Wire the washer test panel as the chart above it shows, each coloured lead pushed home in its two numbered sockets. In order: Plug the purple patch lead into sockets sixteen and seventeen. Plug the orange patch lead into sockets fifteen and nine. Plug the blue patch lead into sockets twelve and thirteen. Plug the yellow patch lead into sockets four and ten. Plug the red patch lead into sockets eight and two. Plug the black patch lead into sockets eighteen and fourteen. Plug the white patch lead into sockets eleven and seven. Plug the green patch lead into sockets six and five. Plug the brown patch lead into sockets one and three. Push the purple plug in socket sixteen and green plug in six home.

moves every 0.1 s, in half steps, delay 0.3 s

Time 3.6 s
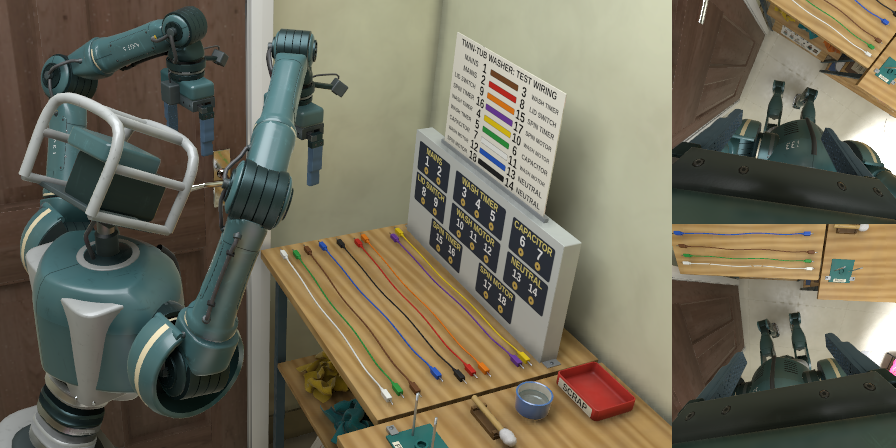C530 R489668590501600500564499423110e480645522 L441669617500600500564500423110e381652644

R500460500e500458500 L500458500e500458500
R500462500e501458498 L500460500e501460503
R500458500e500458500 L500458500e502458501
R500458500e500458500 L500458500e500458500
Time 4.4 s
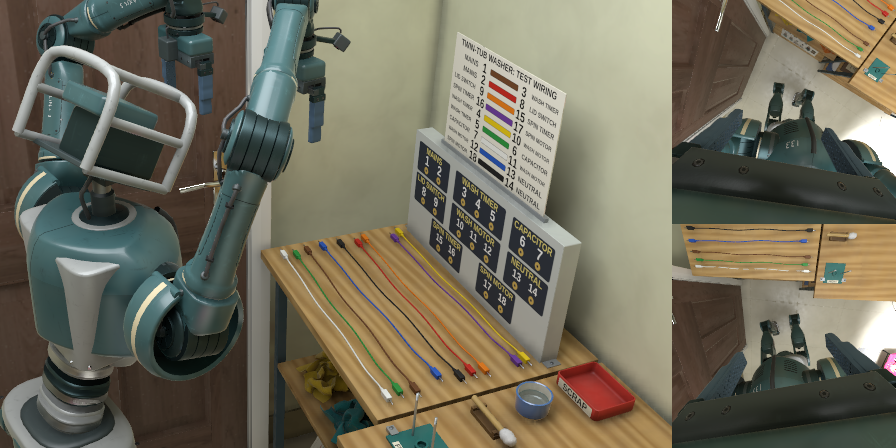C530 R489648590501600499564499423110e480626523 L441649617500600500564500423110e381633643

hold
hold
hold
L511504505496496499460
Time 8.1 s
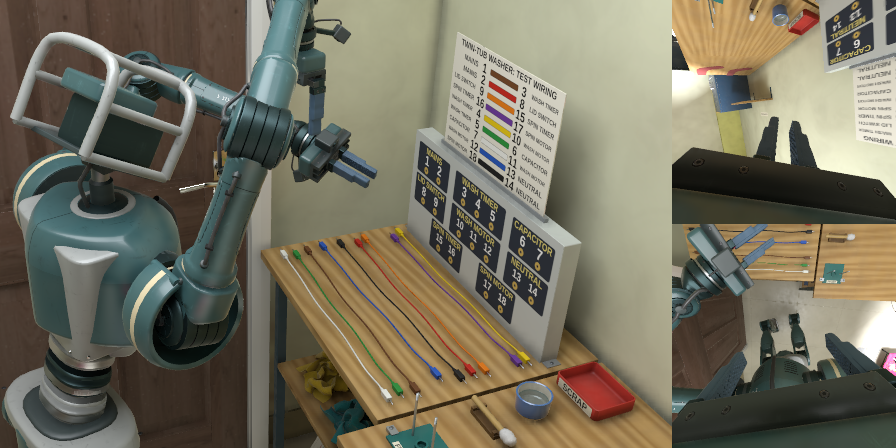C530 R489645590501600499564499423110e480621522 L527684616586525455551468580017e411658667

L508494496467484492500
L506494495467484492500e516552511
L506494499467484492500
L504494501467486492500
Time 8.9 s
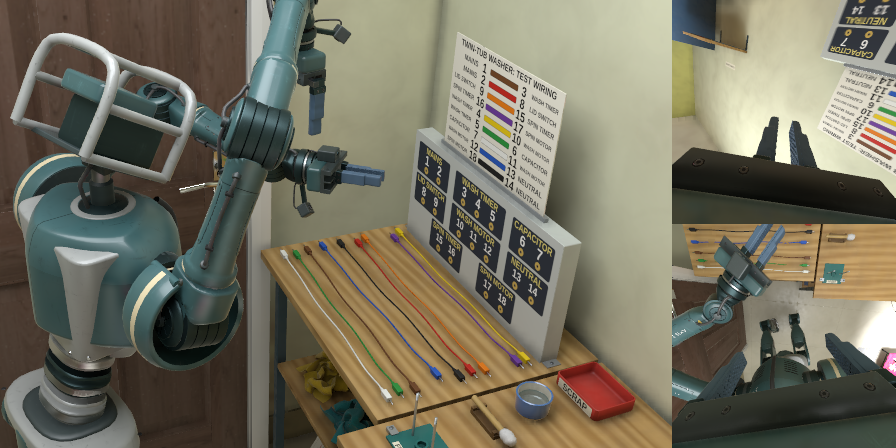C530 R489645590501600500564499423110e480622522 L531681614596495473527508596017e417677672

L502492501466490486500
L501492503468490487500
L499492502468490487500
L498492503467490484500
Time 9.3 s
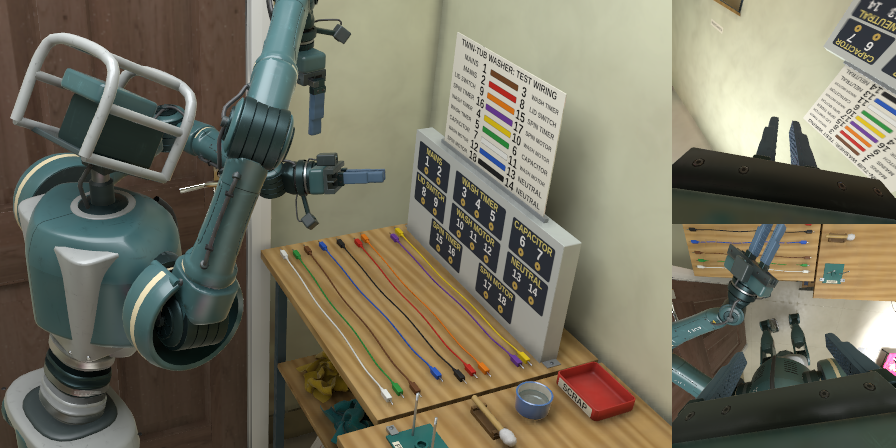C530 R489645590501600500564499423110e480622522 L532680614597482486519531593017e421689672

L497492505468492483500e521550480
L495492507469492481500e519546479
L493490507468492480500
L492492509468492480500
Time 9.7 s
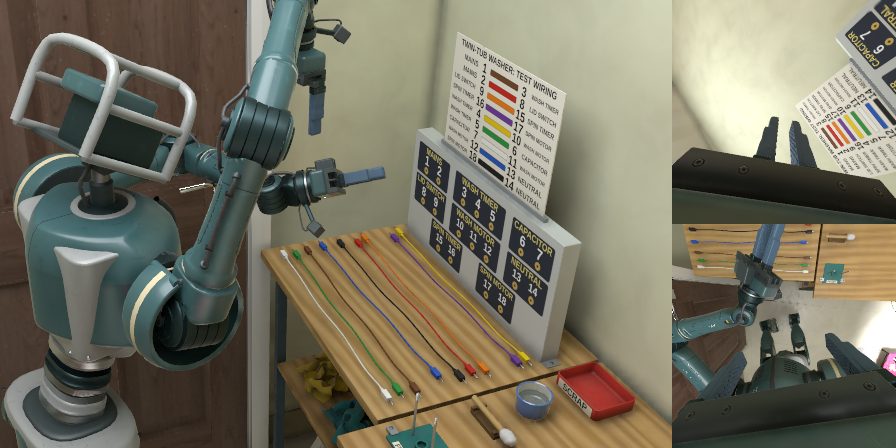C530 R489645590501600500564499423110e480622522 L532679615596470499517552584017e426701669

L489492509470492479500
L487492508470492479500
L486492510470494479500
L484494513472494478500
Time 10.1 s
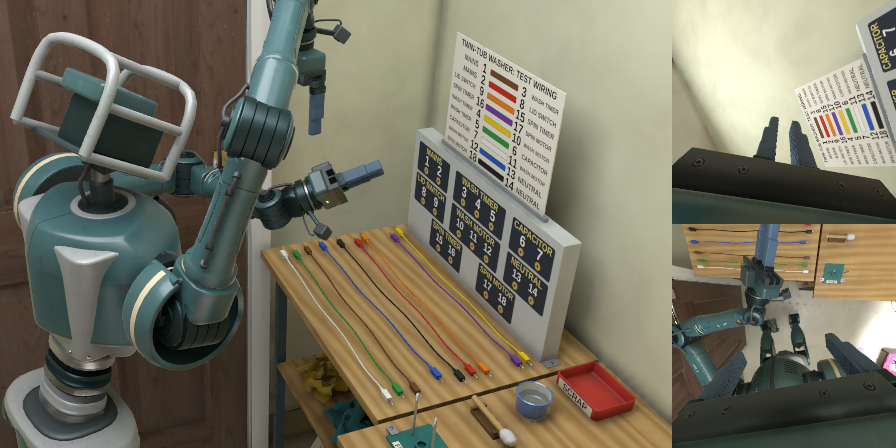C530 R489645590501600499564499423110e480621522 L530677617590459514521568570017e430712664

L482496512472492478500e513530475
L482496512473492479500
L487498508481494485500
L491500506488496489500
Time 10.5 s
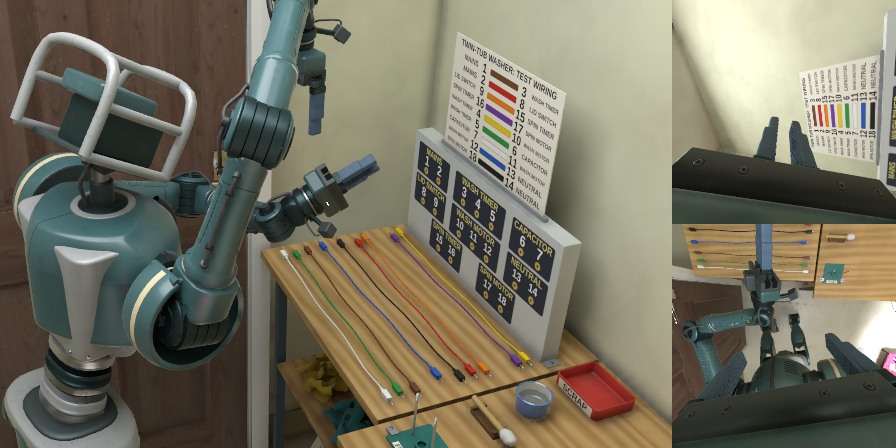C530 R489645590501600500564499423110e480621522 L527675619582450528529578555017e433721658

hold
hold
hold
B503501499
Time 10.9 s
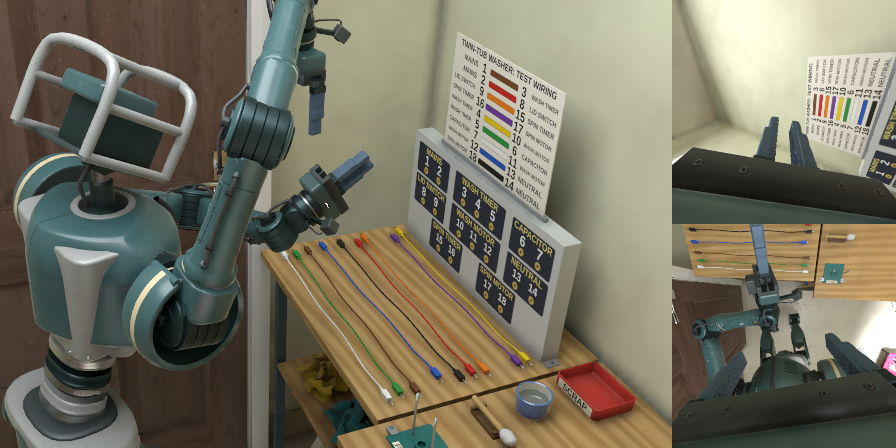C530 R489645590501600500564499423110e480621522 L524675621574446540536582544017e435725654

B512503495
B525506489
B538509484
B549511479
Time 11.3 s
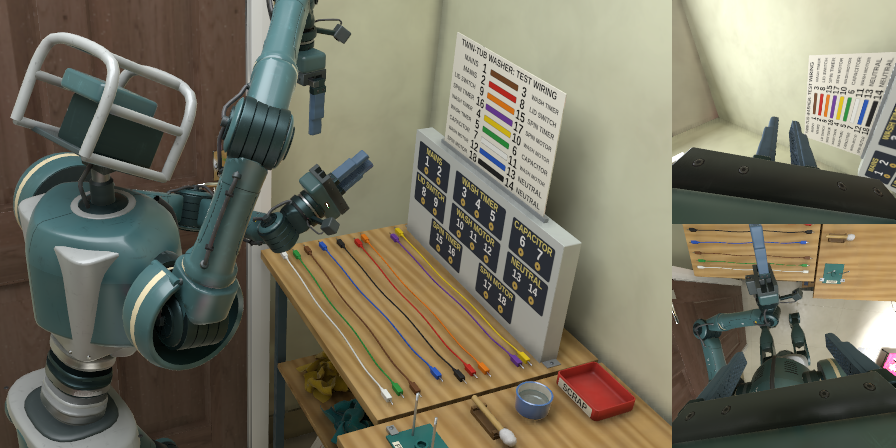C530 R489645590501600500563499423110e481621522 L524675622573445540537582544017e435725654

B556513476
B559513475
B560513474
B557513476
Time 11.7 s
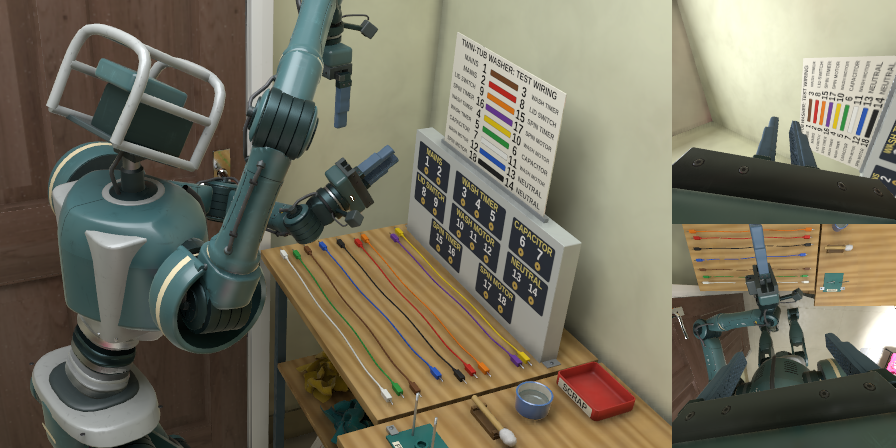C530 R502645600501600500559499419110e489621531 L539675630576445536539582542017e449725665

B552512478
L498498499 B544510481
B532507486
B520505491
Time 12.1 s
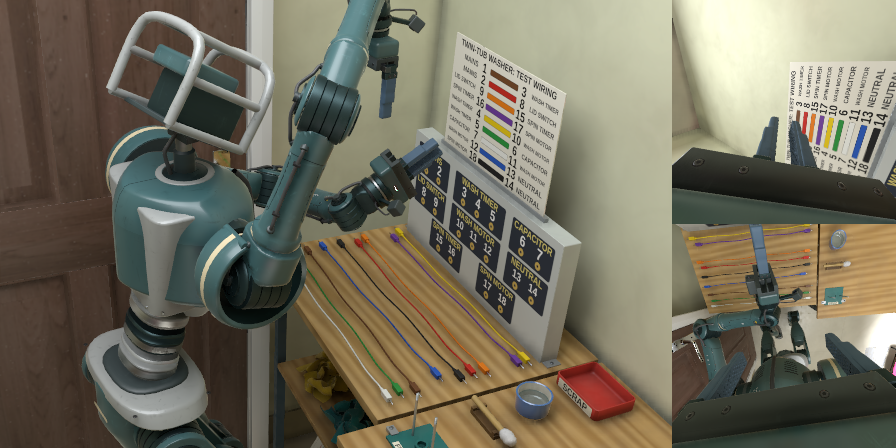C530 R523645614501600499553499415110e503621546 L561675641578445530542582539017e474725682

hold
hold
hold
hold
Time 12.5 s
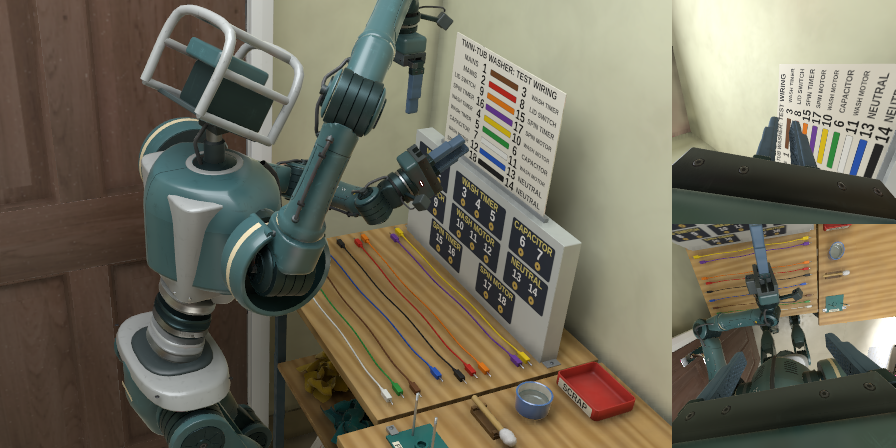C530 R533646620500600499550499413110e513621554 L573675645579445527544582537017e490725691

hold
hold
hold
R504506501500502500460 L498502506495498497500
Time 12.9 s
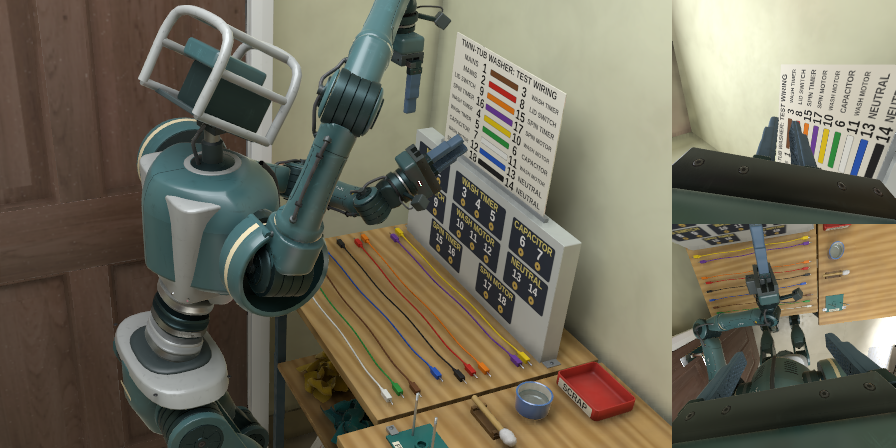C530 R532645619501600499550499413110e512621554 L572675645579445527544582537017e490725691

R509512504499506497460e511504498 L495504514490496493500
R517522507501510496460e522508496 L491506523482494490500
R523530509501514496460e527510497 L488510531476492486500
R528534509499516494460e530512499 L487512537471492482500
